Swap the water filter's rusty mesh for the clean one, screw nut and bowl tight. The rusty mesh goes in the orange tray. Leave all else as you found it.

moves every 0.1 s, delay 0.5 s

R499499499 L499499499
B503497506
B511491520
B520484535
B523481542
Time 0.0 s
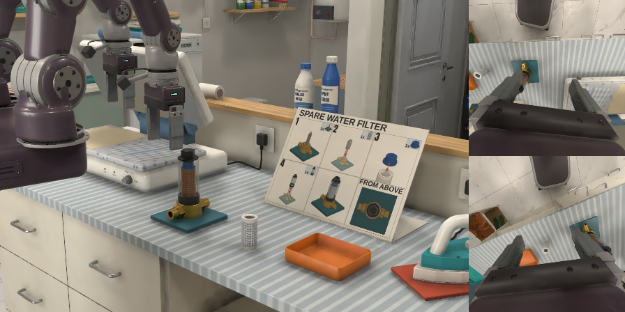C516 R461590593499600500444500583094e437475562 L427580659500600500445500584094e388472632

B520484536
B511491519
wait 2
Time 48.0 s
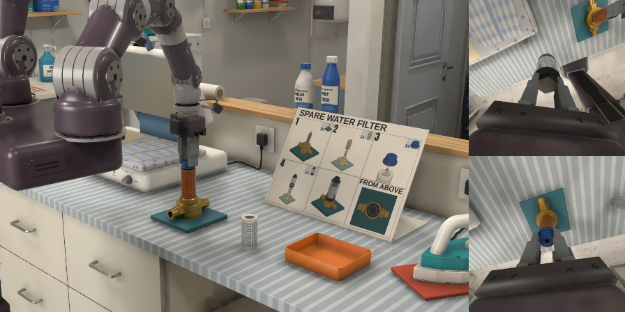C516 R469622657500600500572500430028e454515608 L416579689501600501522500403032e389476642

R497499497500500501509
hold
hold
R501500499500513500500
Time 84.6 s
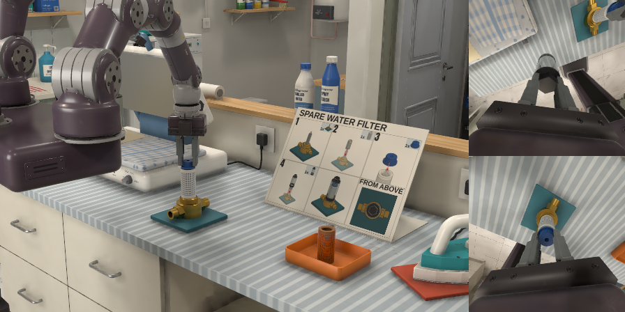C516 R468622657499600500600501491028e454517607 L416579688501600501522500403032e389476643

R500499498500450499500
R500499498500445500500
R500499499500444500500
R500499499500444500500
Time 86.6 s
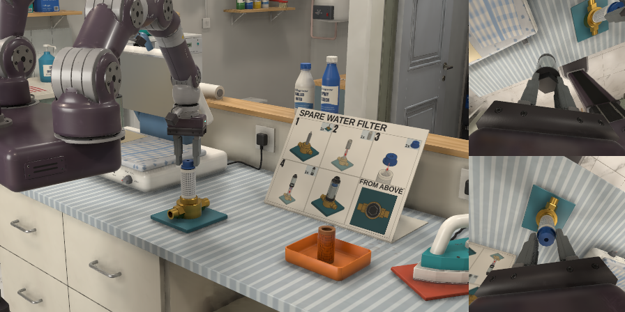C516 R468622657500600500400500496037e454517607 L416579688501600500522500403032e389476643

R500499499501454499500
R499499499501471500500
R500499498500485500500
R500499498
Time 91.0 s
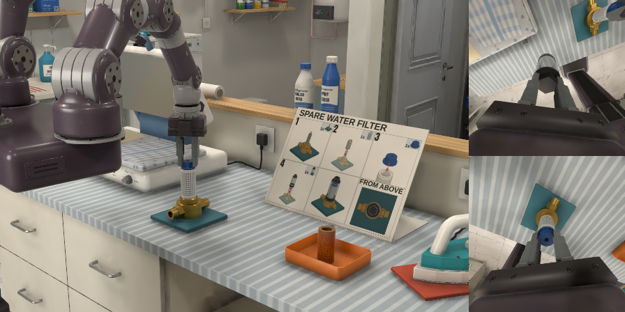C516 R468622656499600500599501490028e454518607 L416579688501600501522500403032e389476643

R500499498500456499500
R500499499500446499500
R500499499500444500500
R500499499500444500500
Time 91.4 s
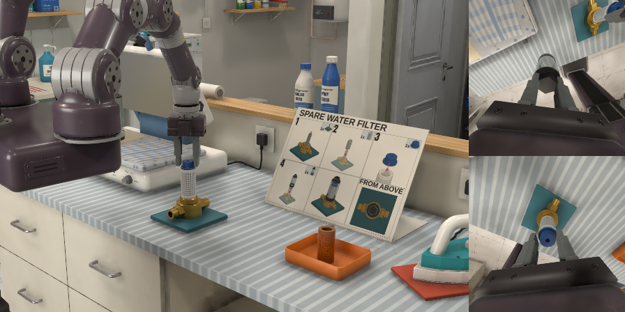C516 R468622657499600500600501493037e454518607 L416579689501600500522500403032e389476643

R500499498500444500500
R500499498500444500500
R500499498500445500500
R500499498500445500500
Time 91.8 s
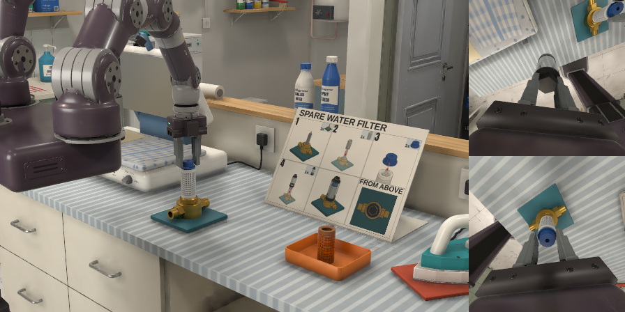C516 R468622657500600500585500553037e454518607 L416579688501600501522500403032e389476643

R500499499500444500500
R500499499500444500500
R500499498500444500500
R500499498500445500500
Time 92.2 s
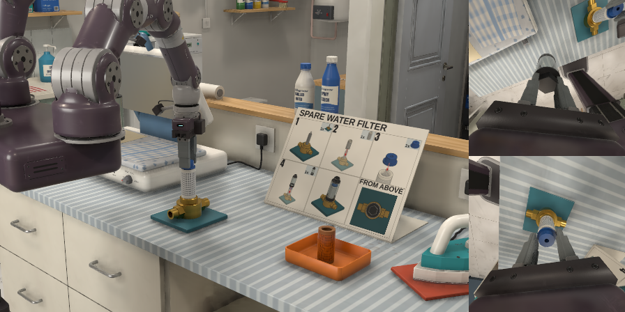C516 R468622657500600500507500600037e454518607 L416579688501600500522500403032e389476643

R500499498500445499500
R499499498500444499500
R499499498500444500500
R500499499500444500500
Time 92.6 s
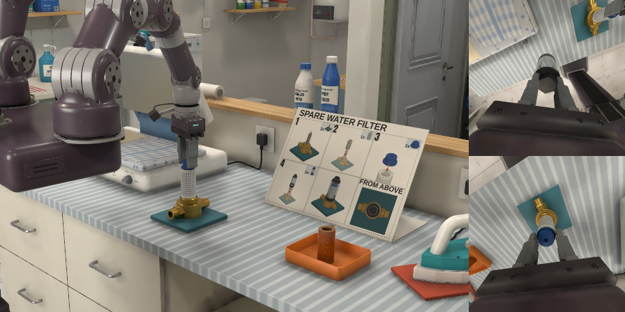C516 R468622657499600500438499579037e454518607 L416579689501600500522500403032e389476643

R500499499500444500500
R500499498500445499500
R500499498500445499500
R500499498500444500500
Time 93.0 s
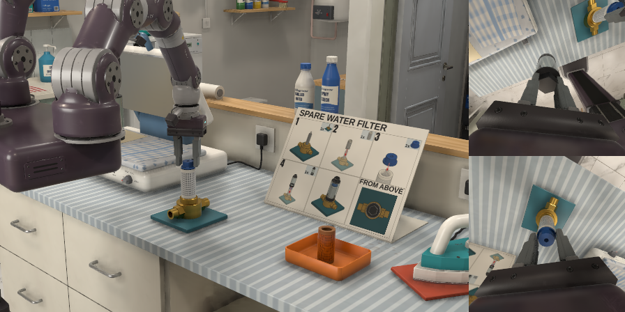C516 R468622657499600501400499496037e454518607 L416579688501600500522500403032e389476643

R500499499500447500500
R500499499500462500500
R500499498500478500500
R500499498501491500500
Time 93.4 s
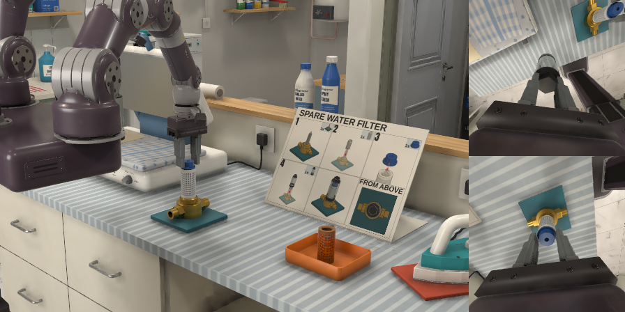C516 R468622657499600500428500431037e454518607 L416579689501600500522500403032e389476643

hold
R500499498500500500500
R500499498500500500463
hold
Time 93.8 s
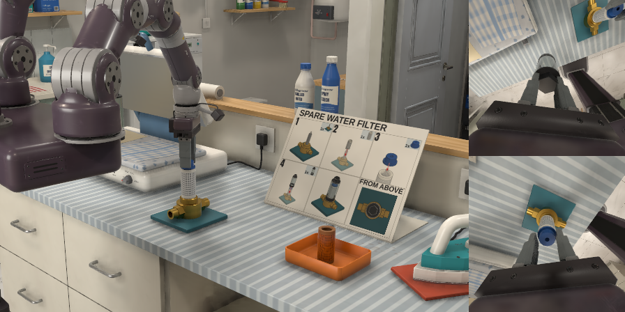C516 R468622657499600500486500401037e454518607 L416579689501600500522500403032e389476643

hold
hold
R499500499500504499500
R499500499500522500500
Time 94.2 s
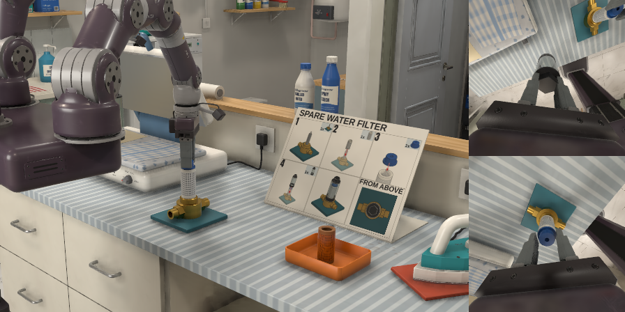C516 R468622657499600500491500400037e454518607 L416579688501600501522500403032e389476643

R499500499500541500500
R499500499500550500500
R499500499500552500500
R499500499500553500500
R499500499501553500500
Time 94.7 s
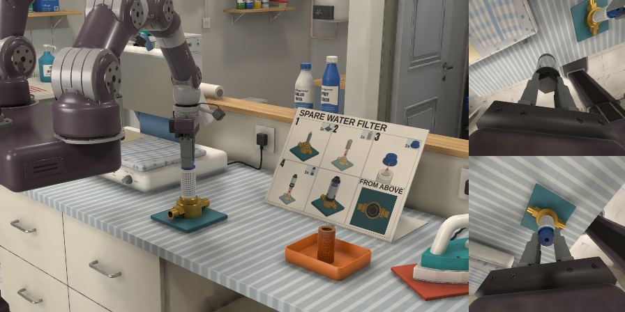C516 R468622657499600500488500401028e454518607 L416579688501600501522500403032e389476643

R499500499501553500500
R499500499501553500500
R499500499501552500500
R499500499501552500500
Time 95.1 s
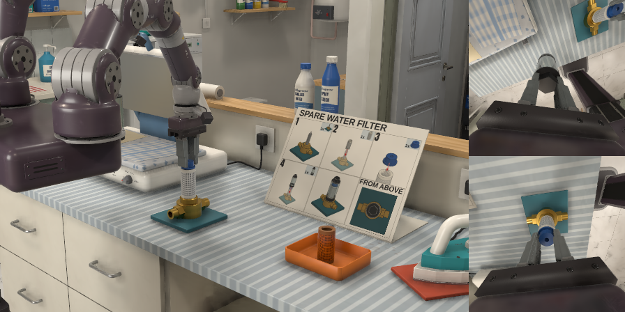C516 R468622657500600500429500430028e454518607 L416579688501600501522500403032e389476643

R499500499501553500500
R499500499501553500500
R499500499501553500500
R499500499501553500500
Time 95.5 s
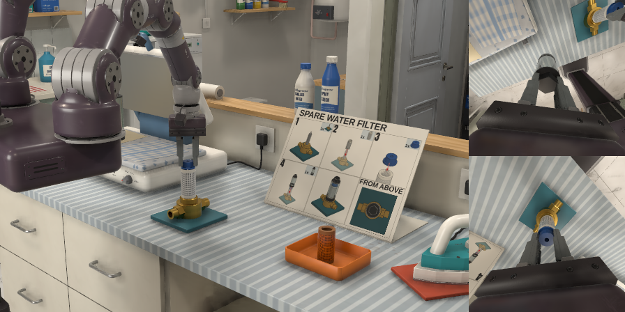C516 R468622657500600500400500502028e454518607 L416579688501600500522500403032e389476643

R499500499501552500500
R499500499501552500500
R498500499501553500500
R498500499501553500500
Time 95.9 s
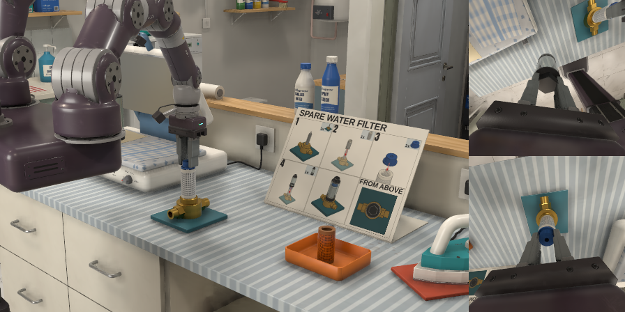C516 R468622657500600500430500572028e454518607 L416579688501600501522500403032e389476643

R499500499501553500500
R499500499501552500500
R499500499501552500500
R499500499501553500500
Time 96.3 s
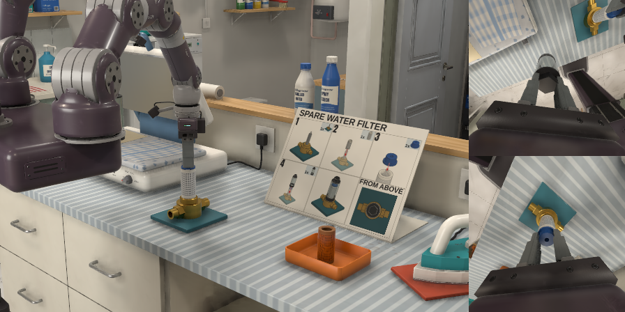C516 R468622657500600500501500600028e454518607 L416579688501600501522500403032e389476643

R499500500501553500500
R499500500501549500500
R499500500501531500500
hold
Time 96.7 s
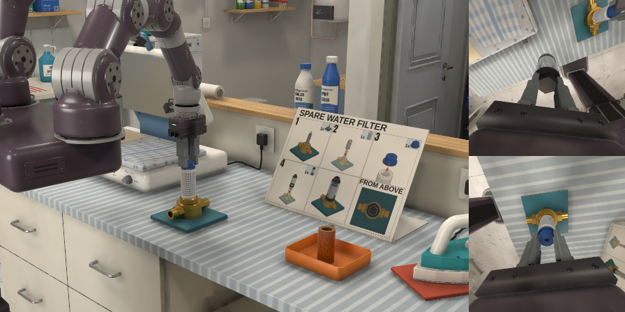C516 R468622657499600500572501570028e454518607 L416579688501600501522500403032e389476643

R499499500501502500500
hold
R499499500501500500510
R499499500501500500509
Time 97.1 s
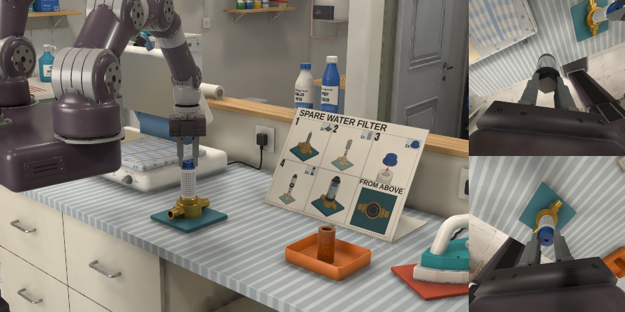C516 R468622657499600500600501501028e454518607 L416579688501600501522500403032e389476643

hold
hold
R500499498500496500500
R500499498500477500500
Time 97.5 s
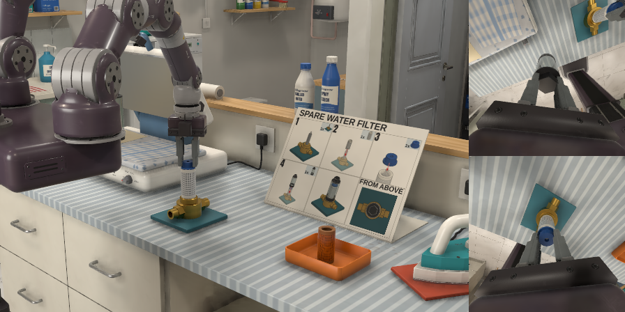C516 R468622657499600500600501490028e454518607 L416579688501600501522500403032e389476643

R500499498500456499500
R500499498501446499500
R500499498500444500500
R500499499500444500500
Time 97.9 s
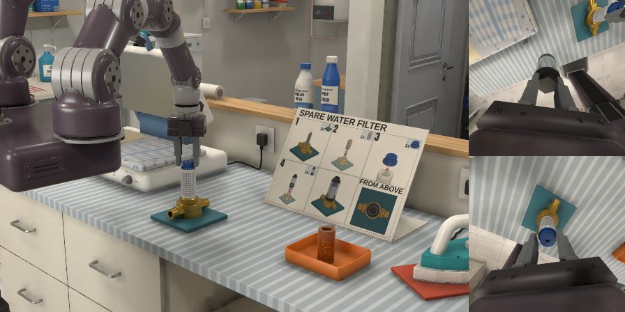C516 R468622657499600500600501491037e454518607 L416579689501600500522500403032e389476643

R500499499500444500500e500505498 Le500499501
R500499498500444500500
R500499498500444500500
R500499499500445500500
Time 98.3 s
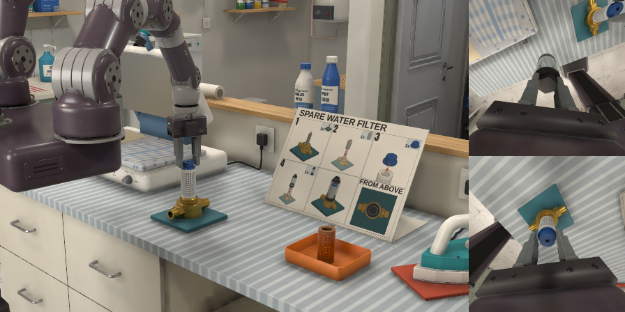C516 R468622657500600501585500553037e454517607 L416579689501600500522500403032e389476643

R500500499500445500500
R500499499500444500500
R500499498500444500500
R500499498500444499500
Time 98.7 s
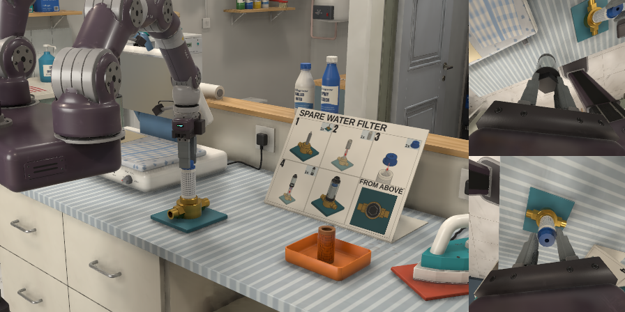C516 R468622657499600500517500599037e454518606 L416579688501600501522500403032e389476643

R500499498500444499500
R499499499500445500500
R499499499500445500500
R500499498500444500500
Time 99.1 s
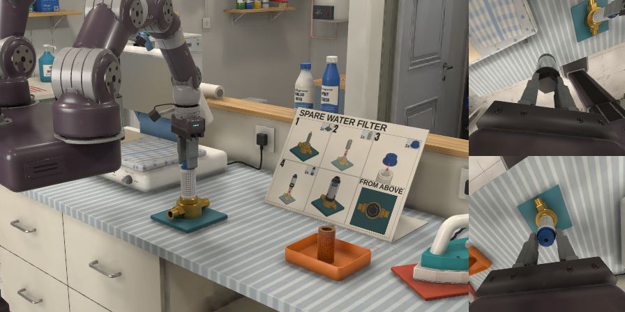C516 R468622657499600500438499579037e454518606 L416579689501600500522500403032e389476643

R500499498500444500500
R500499498500444500500
R500499498500444499500
R500499498500445499500
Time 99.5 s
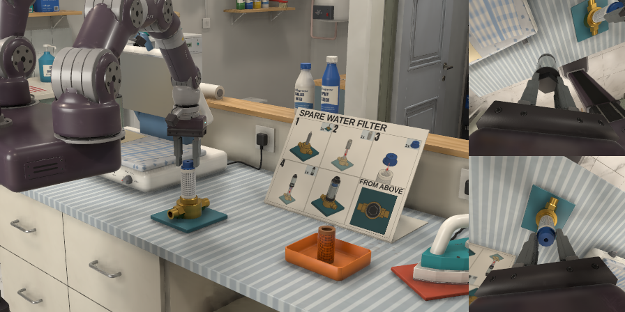C516 R468622657499600500400499507037e454518607 L416579688501600501522500403032e389476643

R500499499500448500500
R500499499500462500500
R500499498501478500500
R500499498501490500500
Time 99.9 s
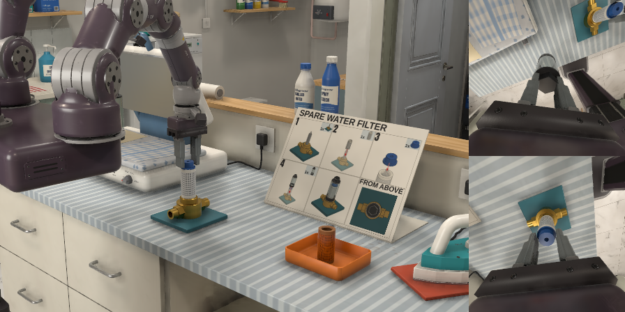C516 R468622657499600500428499430037e454518607 L416579688501600500522500403032e389476643

hold
hold
R499499498500501500463
hold
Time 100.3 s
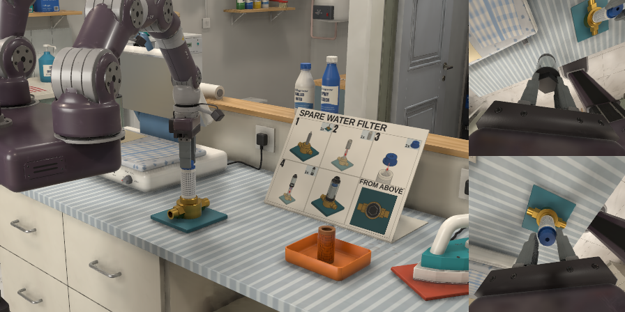C516 R468622657499600500486500401037e454518607 L416579689501600500522500403032e389476643

hold
R500499499
R500499499500504500500
R500499499500522500500
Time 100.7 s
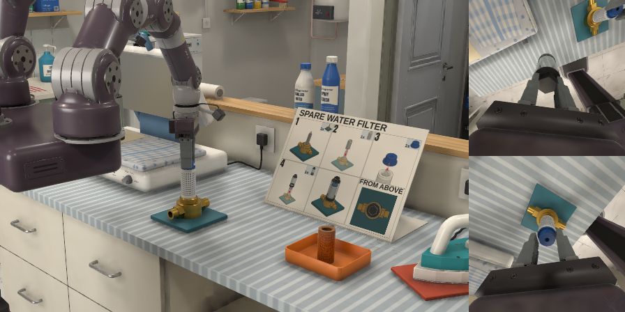C516 R468622657499600501491501400037e454518606 L416579688501600501522500403032e389476643

R500499499500542500500
R500499499500551500500
R500499499500553500500
R500499498500553500500
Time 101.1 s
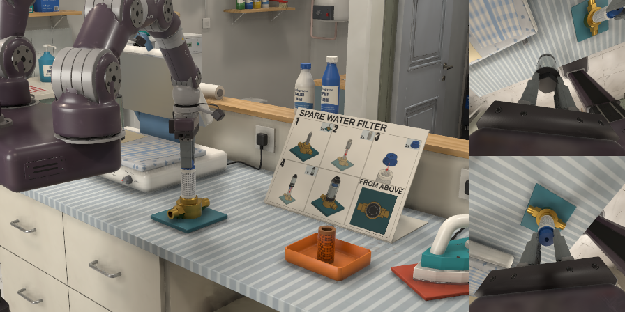C516 R468622657499600500490500401028e454518606 L416579688501600501522500403032e389476643

R500499498500553501500
R499499498500553501500
R499499498500553501500
R499499498501553501500
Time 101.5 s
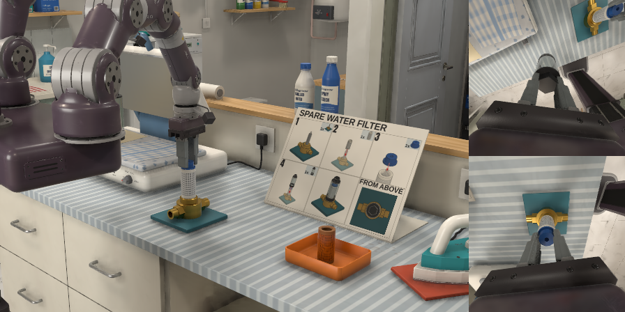C516 R468622657500600500434500424028e454518607 L416579689501600500522500403032e389476643

R499499498501554501500
R499499498501554501500
R499499498500553501500
R498499498501553501500
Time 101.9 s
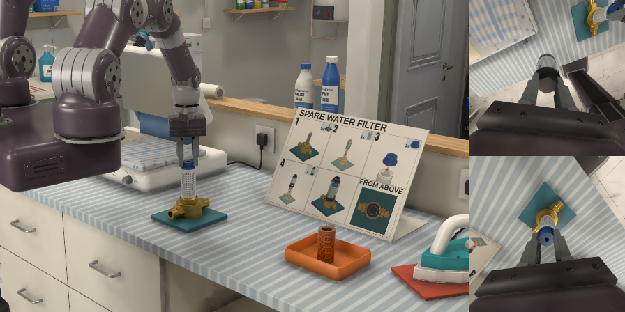C516 R468622657500600500400500494028e454518607 L416579689501600500522500403032e389476643

R498499498501553501500
R498499499501553501500
R498499499501553501500
R498499499501553501500
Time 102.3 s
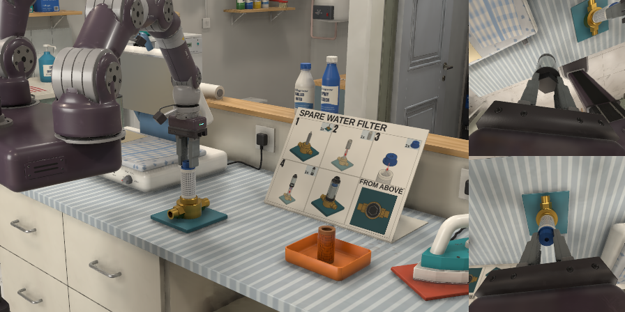C516 R468622657500600500426500568028e454518607 L416579689501600500522500403032e389476643

R498499499501552501500
R498499499501546501500
R498499500501538500500
R498499500501529500500
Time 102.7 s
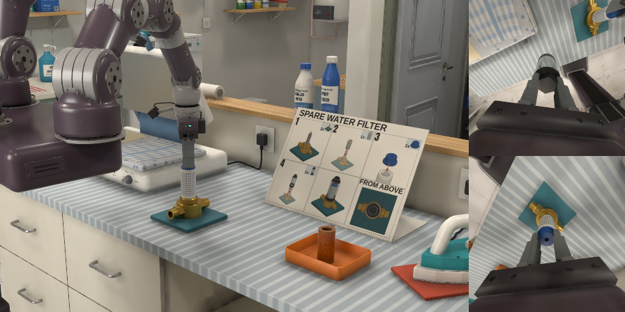C516 R469622657500600500507500600028e454518607 L416579688501600501522500403032e389476643

R499499500501521500500
R499499499501512500500
hold
R499499499
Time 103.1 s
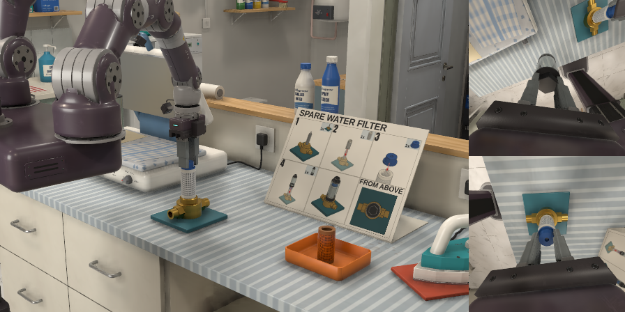C516 R468622657500600500567500574028e454518607 L416579688501600501522500403032e389476643

hold
R499499499500502501518
hold
hold
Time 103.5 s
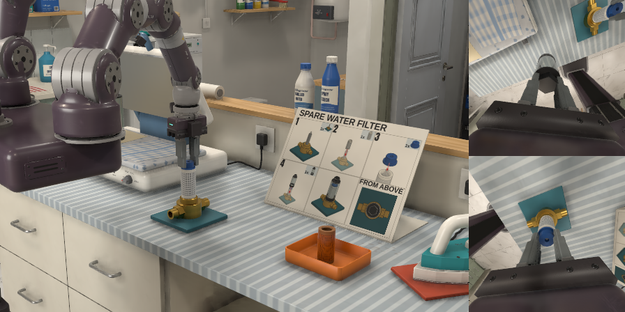C516 R468622657500600500579500561028e454518607 L416579688501600500522500403032e389476643

hold
R500497498
R501484497
R502471495 L502499496
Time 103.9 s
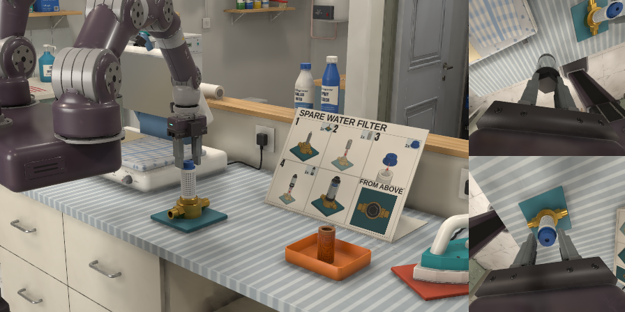C516 R468622657499600500580501560046e454518607 L416579688501600501522500403032e389476643

R507471488 L516500489
R514480478 L531501480
R523487466500500500500 L541502474
R529489457 L545502472
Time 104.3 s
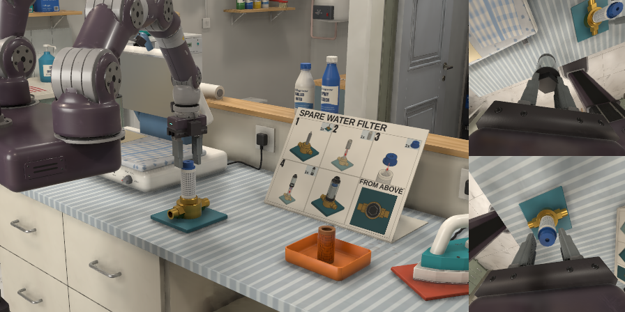C516 R468620657499600500580501559046e454516606 L416579689501600500522500403032e389476643

R531490453 L546502472
R530490453 L546502472
R530490453 L545503472
R530490453 L545503472
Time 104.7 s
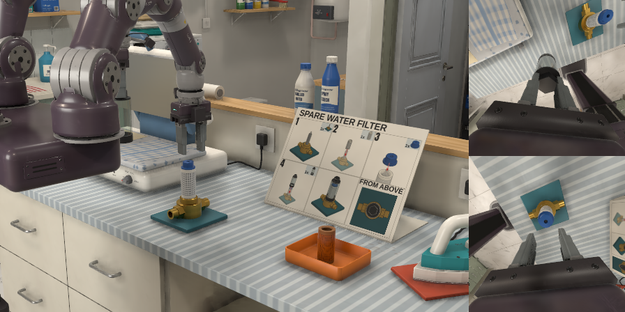C516 R472611651499600501580500559046e455509602 L424580683500600501522501403032e393476642

R530491453 L545502472
R530491454 L544502473
R527492459 L539503476
R521493467 L531502481
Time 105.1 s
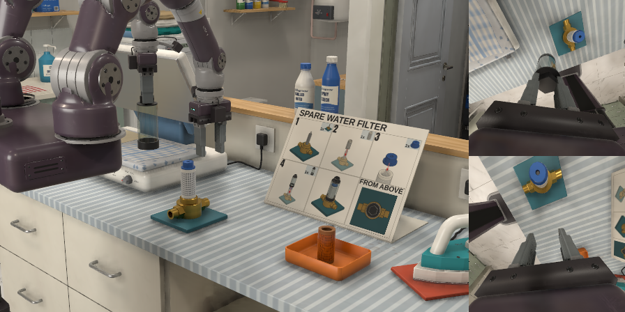C516 R486607631499600501580500559046e461500590 L444581672500600501522501403032e402479638

R511496481 L517500489
L504499497500501500500
hold
R498498500
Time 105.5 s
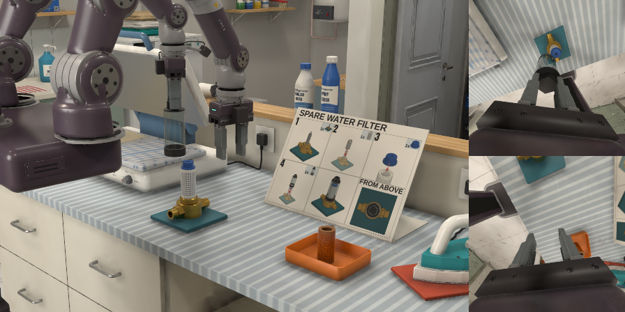C516 R499603612499600502580500559046e467494578 L463583661500600501522501403032e413483635

hold
R500499499
L499498498
hold
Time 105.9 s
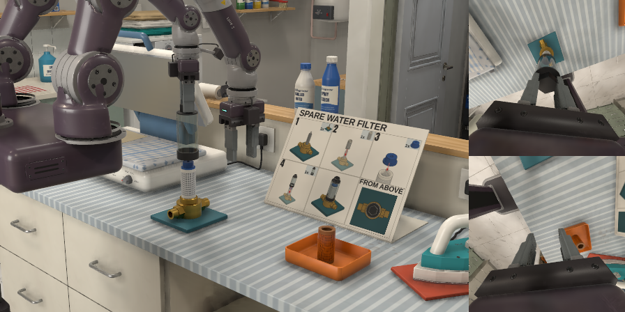C516 R503602605499600501580500559046e470492573 L470583657500600501522501402032e418486633

hold
hold
L499510500
L500522499
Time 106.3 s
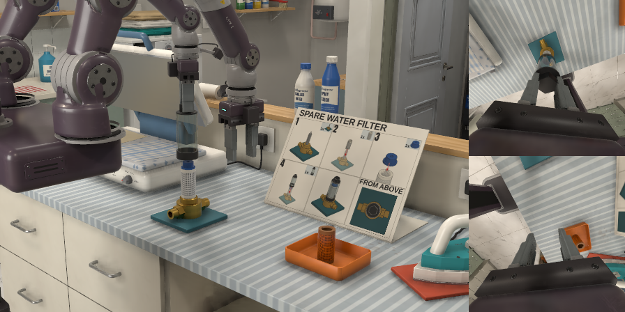C516 R503602606499600501580500559046e470492573 L470583657500600501522501402032e418486633

L500532499
L499537500
L498541500
L498540500
L498530499
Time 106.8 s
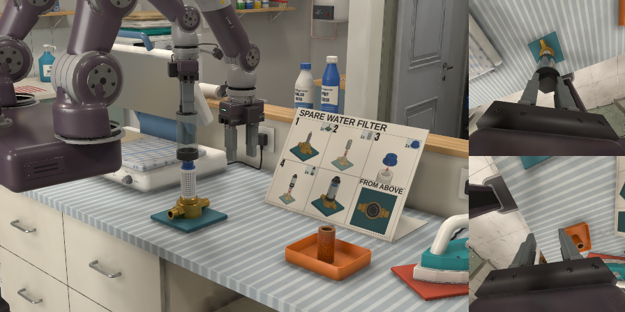C516 R503602606499600501580500559046e470492573 L470585657500600501522501402032e419487633

L498519499
L498513499
L499510500
hold
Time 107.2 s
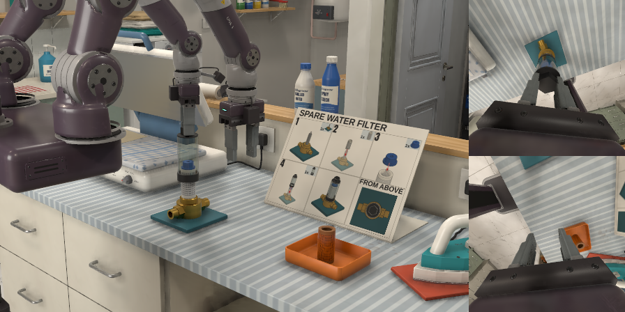C516 R504602606499600501580500559046e470492573 L470601657500600500522500402032e425495636

L498501499
hold
hold
L498500499500521500500
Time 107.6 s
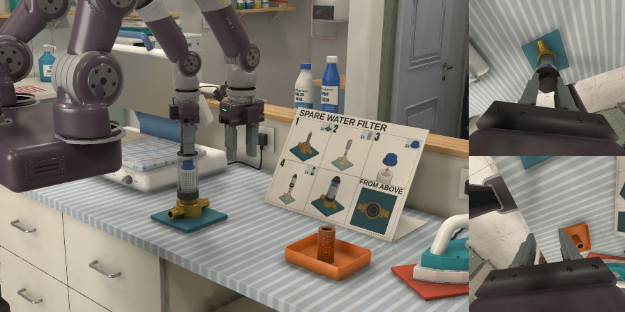C516 R503602606499600501580500559046e470492573 L470611657500600501522501402032e429501638

L498500499500543500500
L498500499500552500500
L498500499500552500500
L498500499500552500500
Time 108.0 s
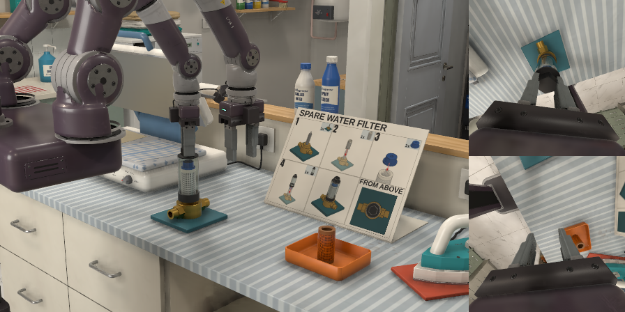C516 R503602606499600501580500559046e470492573 L470613657500600501522500402032e430502638

L498500499500552500500
L498500499500552500500
L498500499500552500500
L498500499500552500500
